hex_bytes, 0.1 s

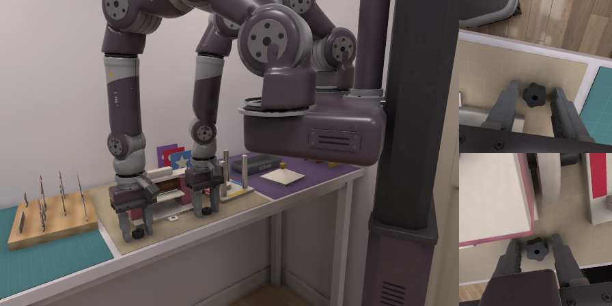R -75 375 758, 0 100 0, 81 0 58, 44. L -234 375 648, -1 100 0, -82 0 -58, 44. Base. Camera 388, -1 27 96, 100 3 0

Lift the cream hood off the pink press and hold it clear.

7FF80C7667F97FD7E48967FF80174C80580281C88F800800800
